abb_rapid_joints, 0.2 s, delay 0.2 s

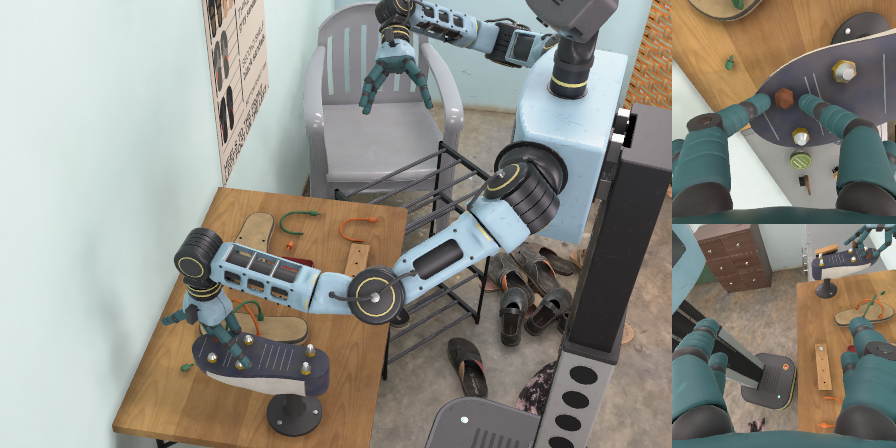R joints 48 51 -34 108 -55 88 -135, 389 -101 418, -30 80 -51, 95 24 -19, 112, tips 19 -66 131, 19 66 131, -19 66 131, -19 -66 131. L joints 47 37 -21 57 -139 99 165, 556 436 182, 0 0 -100, -98 19 0, 24, tips 18 21 131, 19 -20 131, -19 -94 113, -19 94 113. Torso joints 866. Base. Camera -13 1266 1341, 27 -70 -66, -93 -37 0
T_ROB_R: MoveAbsJ [48.0,50.9,-34.5,108.3,-55.4,87.8,-135.1], vmax, fine, tool0;
T_ROB_R: g_MoveTo 111.7;
T_ROB_R: Set_thumb [18.6,-65.9,131.2];
T_ROB_R: Set_index [18.6,65.7,131.2];
T_ROB_R: Set_middle [-18.6,65.7,131.2];
T_ROB_R: Set_ring [-18.6,-65.7,131.2];
T_ROB_L: MoveAbsJ [46.8,37.1,-21.4,57.3,-138.9,98.5,164.7], vmax, fine, tool0;
T_ROB_L: g_MoveTo 24.1;
T_ROB_L: Set_thumb [18.1,20.6,131.4];
T_ROB_L: Set_index [18.6,-19.6,131.0];
T_ROB_L: Set_middle [-18.6,-94.4,113.1];
T_ROB_L: Set_ring [-18.6,94.5,113.0];
Set_torso [866.2];
Set_base [0.0,0.0,0.0];

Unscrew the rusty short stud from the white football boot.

T_ROB_R: MoveAbsJ [48.0,50.9,-34.5,108.3,-55.5,87.8,-135.1], vmax, fine, tool0;
T_ROB_L: MoveAbsJ [50.5,37.4,-27.3,54.0,-135.4,96.6,134.5], vmax, fine, tool0;
T_ROB_L: g_MoveTo 24.3;
T_ROB_L: Set_thumb [18.1,20.2,131.4];
T_ROB_L: Set_index [18.6,-20.3,131.3];
T_ROB_L: Set_middle [-18.6,-94.0,113.4];
T_ROB_L: Set_ring [-18.6,94.3,113.2];
Set_base [0.0,0.1,0.0];
